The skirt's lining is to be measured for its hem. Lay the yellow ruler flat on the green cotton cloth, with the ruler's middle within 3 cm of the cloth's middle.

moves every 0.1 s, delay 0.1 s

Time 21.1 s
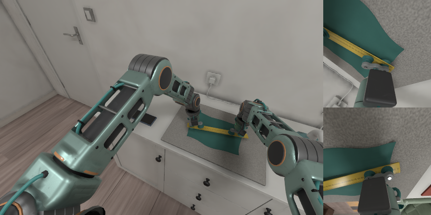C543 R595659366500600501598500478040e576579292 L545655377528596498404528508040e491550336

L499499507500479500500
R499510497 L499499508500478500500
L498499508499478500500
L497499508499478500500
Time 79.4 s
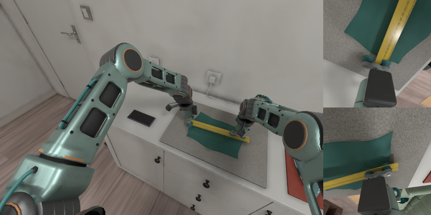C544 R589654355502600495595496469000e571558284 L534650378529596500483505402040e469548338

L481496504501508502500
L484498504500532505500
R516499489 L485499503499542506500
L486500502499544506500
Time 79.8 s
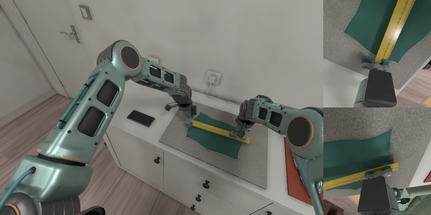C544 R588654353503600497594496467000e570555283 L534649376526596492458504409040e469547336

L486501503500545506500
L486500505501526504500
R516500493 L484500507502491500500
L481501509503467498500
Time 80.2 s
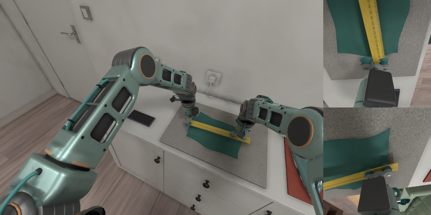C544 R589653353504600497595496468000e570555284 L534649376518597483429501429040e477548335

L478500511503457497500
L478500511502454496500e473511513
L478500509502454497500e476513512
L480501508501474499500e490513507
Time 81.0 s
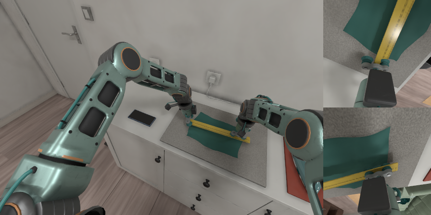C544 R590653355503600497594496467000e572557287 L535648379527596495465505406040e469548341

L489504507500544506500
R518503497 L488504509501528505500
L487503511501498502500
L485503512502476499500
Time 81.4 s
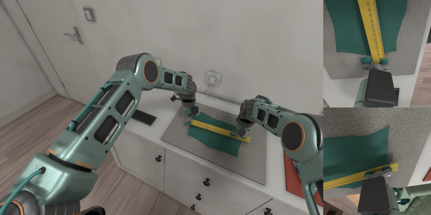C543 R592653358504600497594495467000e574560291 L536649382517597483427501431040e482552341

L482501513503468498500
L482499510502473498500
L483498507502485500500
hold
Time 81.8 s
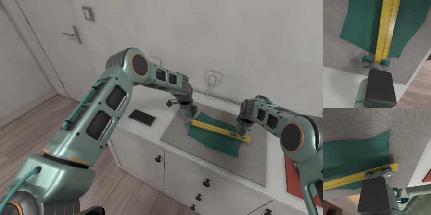C544 R592653357503600496595496468000e573561288 L535650381526596491457503410040e475550341

L484498506
L483499506
R513499492501501501530 L484499506
R512499492 L486500505
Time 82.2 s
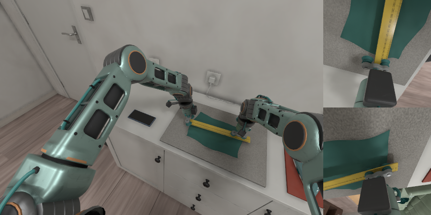C544 R591653356503600496595496468000e572559287 L534649380525596492458504410040e472549340

R511500492 L488500504
L489500504
R511500496501504501500
R513504501500509502500
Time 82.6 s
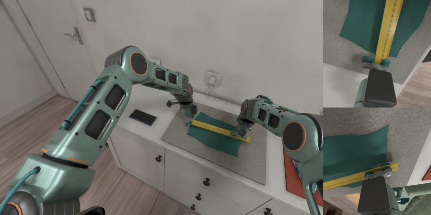C543 R593652358504600497594496467040e575560292 L536648383526596494458505409040e476549345

R514506502500514502500
R512502498500517502500 L491502506
R509497495500518501500 L489497502
R508497495500518501500
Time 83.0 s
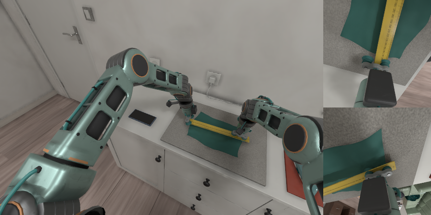C543 R593653358501600496587497451040e575562290 L535649383525597493458504409040e475551343

R509500497500514501500
R509501499500508501500
hold
hold
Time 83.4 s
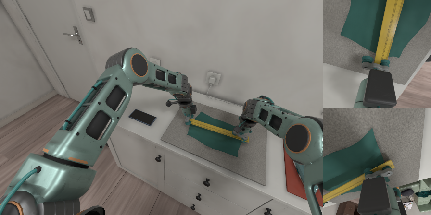C543 R593653357501600495580497440040e577562290 L535649383525597493459504409040e475550343

hold
hold
hold
R505500499 L497501502
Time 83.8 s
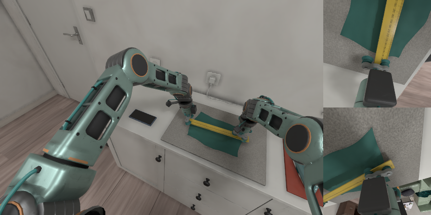C543 R594653358501600495580497440040e577562290 L535649383525597493459504409040e475550343

R502499500500502501500 L501500500
R501499500500496501500 L501500499
R501499500501489500500 L501500499
R500500500501485499500
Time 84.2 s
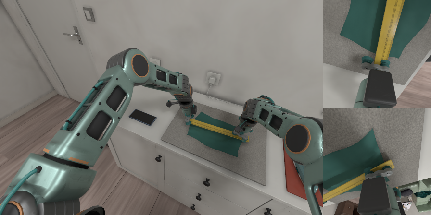C543 R594653358500600495582497444040e577563290 L535649383524597493459504409040e476551343

R499500500501484500500
R499500499500484500500
R499500499500486499500
R499500500501491500500
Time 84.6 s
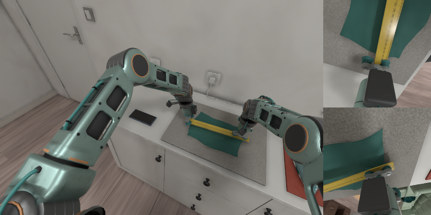C543 R594653358502600496592497461040e576562290 L535649383525597493459504409040e476551343

R499500500501495500500
R500500499
hold
hold
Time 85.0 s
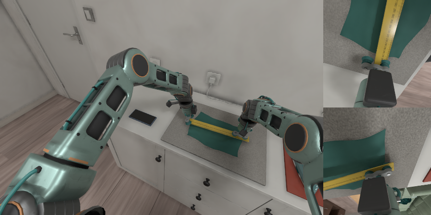C543 R594653358502600497594497465040e576561290 L535649383525597494459504409040e476550343

L501500500
R499500500500498500460
hold
hold
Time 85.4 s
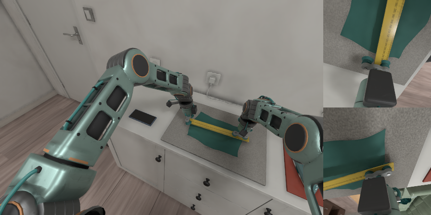C543 R594653358502600497594497465040e576561290 L535649383524597494459504409040e476551343

hold
hold
hold
hold
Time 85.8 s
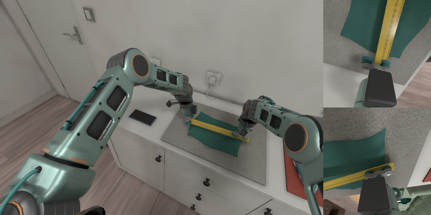C543 R594653358502600497594497465000e576561290 L535649383524597494459504409040e476551343

R500499499 L500499500
R501499499 L498499500
R502500499 L496499501
R504500499 L495500502
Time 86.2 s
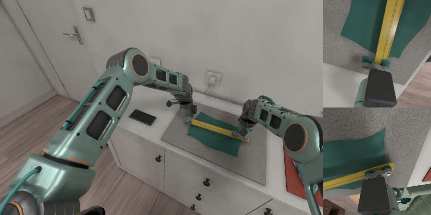C543 R594653358503600497594496465000e575561290 L535649383525597493459504409040e475550343

L495500503
R504500498
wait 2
R507500497 L492499503
R509500497 L489499505
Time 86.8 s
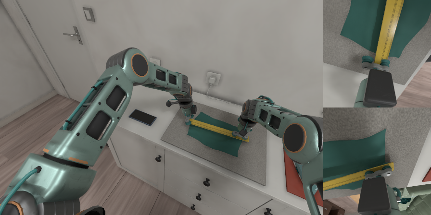C543 R594653358503600497594496465000e575561290 L535649383525597493459504409040e475550343

R511500496 L486500506
R513500495 L484500507500502501500
R514500494 L485499508500513502500
R515500494 L486500507500526503500
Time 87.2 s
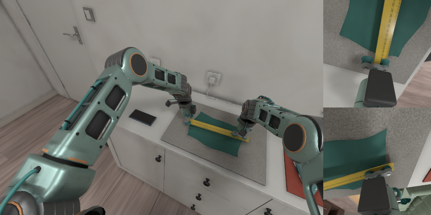C543 R593653358503600497594496466000e575561290 L535649383525596491455504411040e475550343

R516500494 L487500506500533503500
L487500505501529503500
L485500507502502502500e494499502
L483500510503474500500e477493507
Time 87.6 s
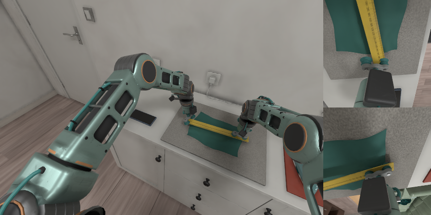C543 R593653358503600498594496466000e575560290 L535649382519597482425502433040e480552341

R514499494 L480499511503459500500e469491509
L479499510503455500500e470492508
L479499509503453500500
L480499509503460500500
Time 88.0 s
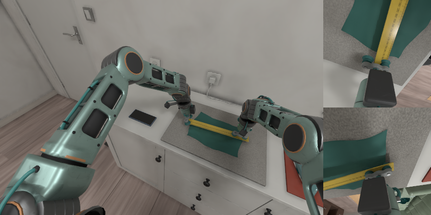C543 R594653358503600496594496467000e575561290 L533649383527596497474505404040e472550344

R516501493 L483499509501490501500
L486500508499523503500
R517501495 L488502508499539504500
R517500495 L488501506499544504500
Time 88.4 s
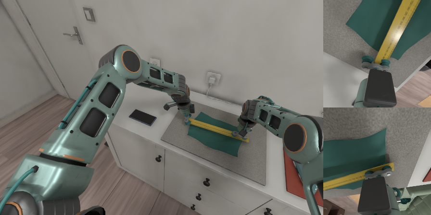C543 R594653358503600497594496466000e575561290 L533649383527596497472505404040e470550344

L488500505499545505500
L488500504500539504500
L486500505502508502500
L483500508503476501500
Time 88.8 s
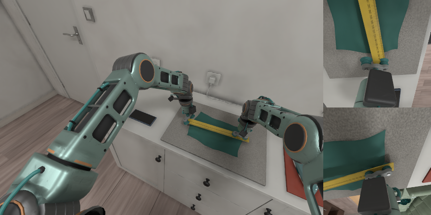C543 R594653357503600497594496466000e575561290 L534649382519596482426502433040e479553342

L480499510503459500500e470493509
R513499493 L479499510503455500500
L479499509503454500500
R516499493 L480499508503459500500
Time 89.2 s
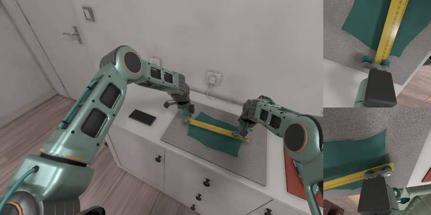C543 R594653357502600496594497466000e575561289 L532649383528596500482505402040e468549344

L483500507501486502500
L487500508500515504500
L489502508500529504500
R515502496 L489502507500530503500
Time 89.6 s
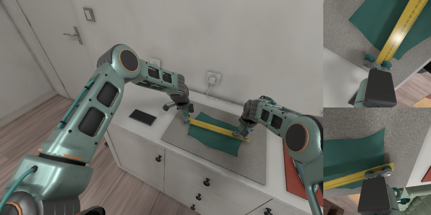C543 R598653357503600497594496466000e577561290 L529649386526597499476505403040e469549345

L500499500499520501500
L500499498
hold
hold
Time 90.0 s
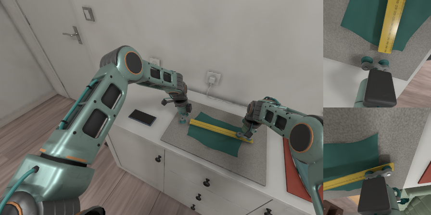C543 R598653356503600497594496467000e577560288 L529649385524597493459504409040e470550343

hold
hold
R499499498 L500499498
R499499498 L500500498
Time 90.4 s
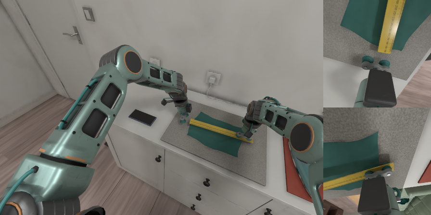C543 R598653356503600497594496467000e577560289 L529649385524597493459504409040e471549344

hold
hold
L500500500
hold
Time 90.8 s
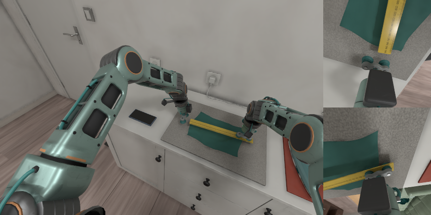C543 R598653356503600497594496467000e577560289 L529649385524597493459504409040e471550344

L499497499500497500500
L500493499499491501500
L501490499499486502500
L501489499499483503500
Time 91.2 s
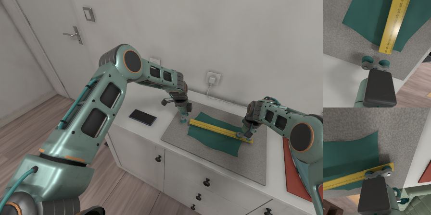C543 R598653356503600497594496467000e578560289 L530647385524597495468503405040e471549344

R499499502 L503489499498482503500
R496499505 L504489498498482502500
R494500506 L504490498499482503500
R493500507 L505490497498482503500e503498498
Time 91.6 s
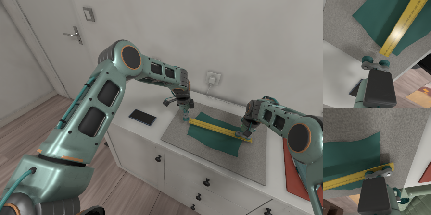C543 R597653357503600497594496467000e577561290 L531642385521598498494500400040e471546343

R494501507501500501500 L507491497498482503500e504501499
R494504507502501502500 L508492497498482502500e507500498
R496506505503501503500 L509493497499481502500e510499497
R498507502503501503500 L510495496499482503500e511501496
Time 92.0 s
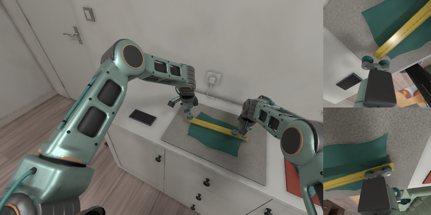C543 R594654360501600498594498466000e576564290 L534639383517599501522497403040e473545342

R500505500503501503500 L511497495498482503500
R500506500503501504500 L510498495498482503500
R500504500502501503500 L511499495498482503500
L510500496498482502500
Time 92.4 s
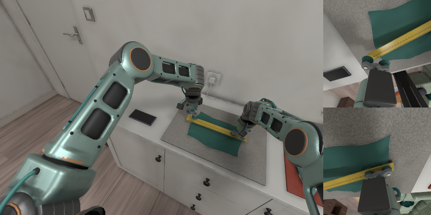C543 R594657361496600501593504465000e578566290 L538637382512599502548496412040e478546340

L510502496499482502500
L510504496499482503500
L510505496498482503500
R500501500 L509506496498482503500
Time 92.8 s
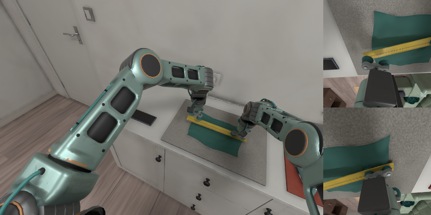C543 R594657361497600501593503464000e579566290 L543639380507600502571497429040e485549338

L507508497499482502500
L506509498499482502500
L504510499498483503500
L502510499499484503500
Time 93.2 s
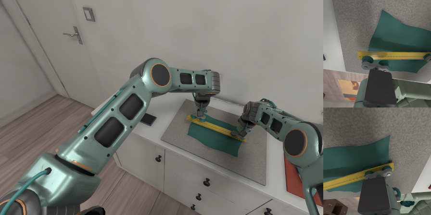C543 R594657361497600501593503464000e579566290 L546642379502600501587498451040e491555337

L501507499499488502500
hold
hold
hold
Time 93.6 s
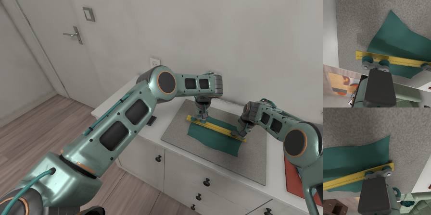C543 R594657361497600501593503464000e579566290 L546645379500600500593500464040e495560336

hold
L500500500
L500500501
hold
L500500501
hold
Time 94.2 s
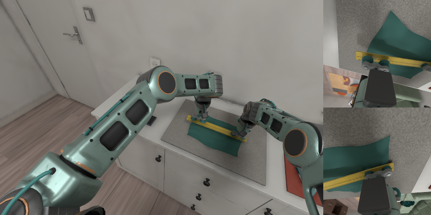C543 R594657361497600501593503464000e579566290 L546645379500600500593500463040e495560335

hold
R500501500500500498530
R500501500499500495500
R500501500499500495500
R500499500500500497500
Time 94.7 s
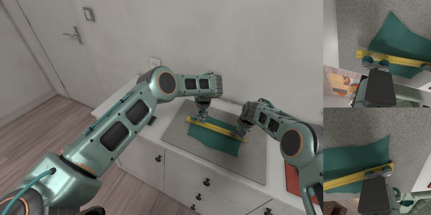C543 R594657361501600499593499464040e577567291 L546645379500600500593500463040e495560335

R501499500
R500500500
hold
hold
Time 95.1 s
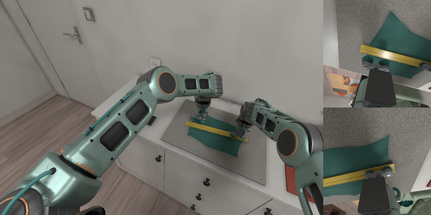C543 R594657361503600499593497464040e575567291 L546645379500600500593500463040e495560335

hold
hold
R500500501
hold
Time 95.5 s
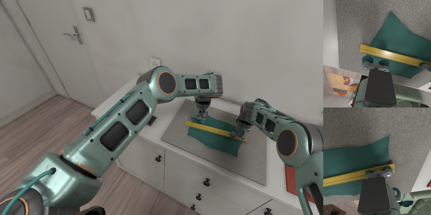C543 R594657361503600499593497464040e575567291 L546645379500600500593500463040e495560335

hold
R500500500
hold
L500501500
